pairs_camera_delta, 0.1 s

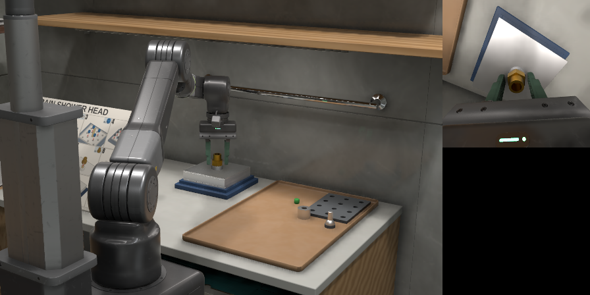R -12 39 2047, -1 96 27, -100 0 -4, 43. Base. Camera 677, 1 -96 -27

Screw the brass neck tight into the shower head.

position x=+0 y=-1 z=+0 rotation rx=+0.1 ry=-17.8 rz=-5.0 | base forward=+0 left=+0 turn_left=+0.0
